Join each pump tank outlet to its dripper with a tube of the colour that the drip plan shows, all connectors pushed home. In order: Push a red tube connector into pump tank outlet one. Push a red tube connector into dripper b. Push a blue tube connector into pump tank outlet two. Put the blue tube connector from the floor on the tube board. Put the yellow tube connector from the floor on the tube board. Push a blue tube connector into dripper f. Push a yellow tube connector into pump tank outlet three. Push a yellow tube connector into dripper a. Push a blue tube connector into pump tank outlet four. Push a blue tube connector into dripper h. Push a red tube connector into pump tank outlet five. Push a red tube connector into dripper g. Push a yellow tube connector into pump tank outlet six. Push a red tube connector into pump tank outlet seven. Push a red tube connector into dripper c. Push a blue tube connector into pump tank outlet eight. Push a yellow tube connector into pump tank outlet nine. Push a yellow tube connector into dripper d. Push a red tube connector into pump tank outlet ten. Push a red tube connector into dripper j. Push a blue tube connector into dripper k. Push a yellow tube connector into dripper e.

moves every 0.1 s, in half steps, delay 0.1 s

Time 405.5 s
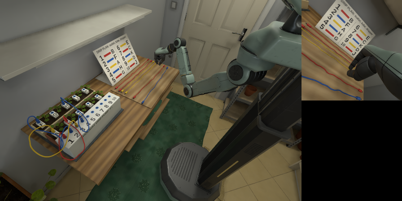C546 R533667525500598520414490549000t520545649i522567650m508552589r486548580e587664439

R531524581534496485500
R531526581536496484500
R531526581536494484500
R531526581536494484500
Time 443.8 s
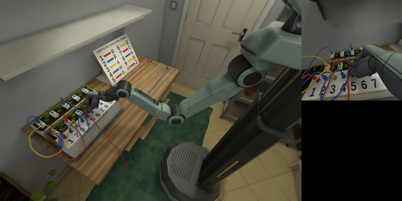C546 R425661376451573452433503574000t519550649i522564651m508554576r486552568e550665382

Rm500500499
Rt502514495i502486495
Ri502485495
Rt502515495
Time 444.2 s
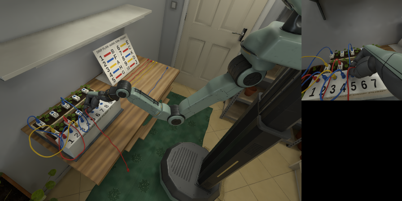C546 R425661376451573452433503574000t518550649i522563650m508554575r486552568e550666382

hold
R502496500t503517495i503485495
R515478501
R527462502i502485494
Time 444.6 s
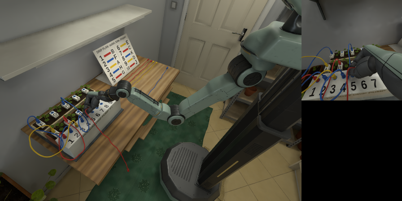C546 R426660376451573452433503574000t519549650i524562650m508554575r486552568e550666382

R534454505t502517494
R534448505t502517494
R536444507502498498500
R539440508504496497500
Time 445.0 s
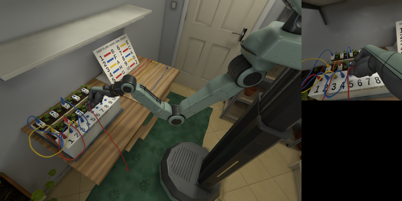C546 R433649377450573452433503574000t518551649i522563651m508554575r486552568e550665383

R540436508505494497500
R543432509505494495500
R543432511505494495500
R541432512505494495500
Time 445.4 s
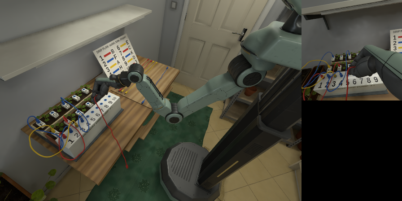C546 R443635379454575453431502572000t518551649i522563651m508554575r486552568e545661385

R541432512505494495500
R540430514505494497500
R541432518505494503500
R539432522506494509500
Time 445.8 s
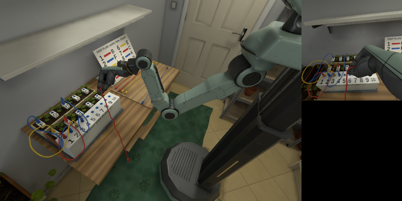C546 R452620382456578455428500569000t518551649i522563651m508554575r486552568e538655387

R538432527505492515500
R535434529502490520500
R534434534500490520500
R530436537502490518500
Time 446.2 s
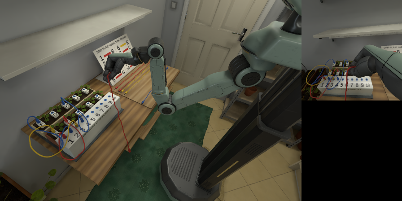C546 R460605388449573454425489565000t518551649i522563651m508554575r486552568e536652395

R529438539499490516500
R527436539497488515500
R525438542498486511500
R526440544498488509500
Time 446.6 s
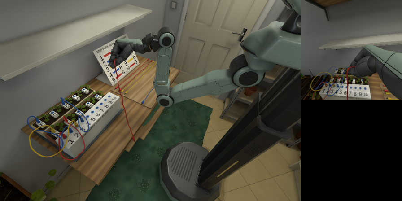C546 R466591396445567450422479559000t518551649i522563651m508554575r486552568e534646409

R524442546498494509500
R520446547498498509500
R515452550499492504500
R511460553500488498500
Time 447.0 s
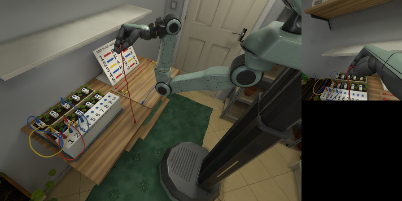C546 R471578406444563446420475555000t518551649i522563651m508554575r486552568e534638423

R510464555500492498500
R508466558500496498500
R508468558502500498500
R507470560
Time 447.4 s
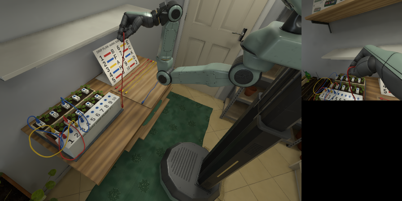C546 R473570419448564443417477550000t518551649i522563651m508554575r486552568e536628436

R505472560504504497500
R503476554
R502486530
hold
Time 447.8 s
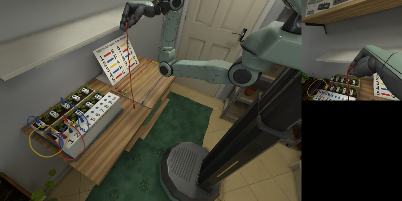C546 R475565431448566445417477551000t518551649i522563651m508554575r486552568e539622443

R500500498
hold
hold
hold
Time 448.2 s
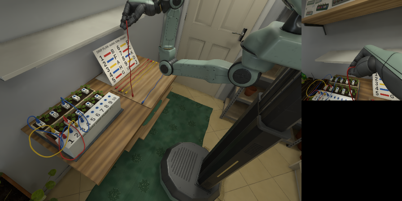C546 R475565431448566446417477551000t518551649i522563651m508554575r486552568e539622443

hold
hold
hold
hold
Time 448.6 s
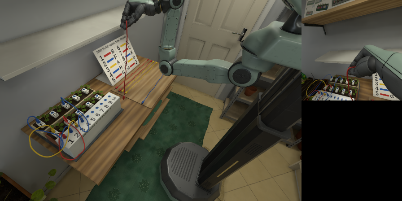C546 R475565431448566446417477551000t518551649i522563651m508554575r486552568e539622443

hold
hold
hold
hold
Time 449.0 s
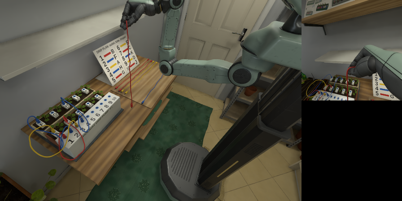C546 R475565431448566446417477551000t518551649i522563651m508554575r486552568e539622443

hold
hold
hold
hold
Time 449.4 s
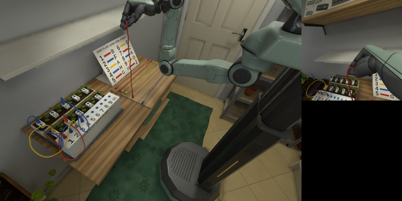C546 R475565431448566446417477551000t518551649i522563651m508554575r486552568e539622443

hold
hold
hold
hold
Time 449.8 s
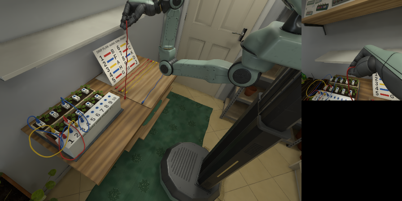C546 R475565431448566446417477551000t518551649i522563651m508554575r486552568e539622443

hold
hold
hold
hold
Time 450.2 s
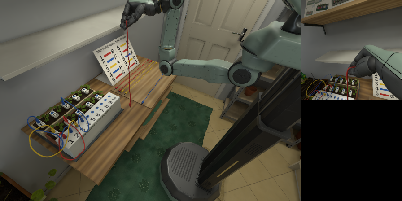C546 R475565431448566446417477551000t518551649i522563651m508554575r486552568e539622443

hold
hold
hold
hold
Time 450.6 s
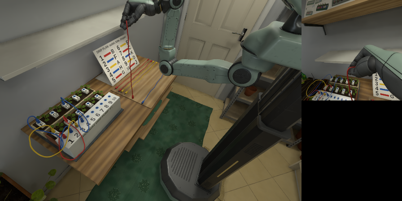C546 R475565431448566446417477551000t518551649i522563651m508554575r486552568e539622443

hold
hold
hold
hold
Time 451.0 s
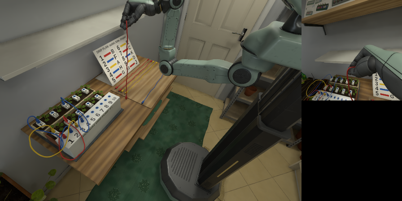C546 R475565431448566446417477551000t518551649i522563651m508554575r486552568e539622443

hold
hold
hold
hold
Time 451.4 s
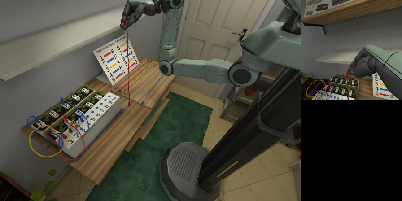C546 R475565431448566446417477551000t518551649i522563651m508554575r486552568e539622443

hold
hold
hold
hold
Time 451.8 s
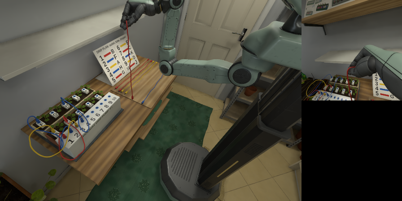C546 R475565431448566446417477551000t518551649i522563651m508554575r486552568e539622443

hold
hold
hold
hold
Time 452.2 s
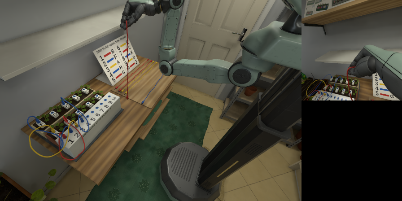C546 R475565431448566446417477551000t518551649i522563651m508554575r486552568e539622443

hold
R499522506
R499542515
R498550521
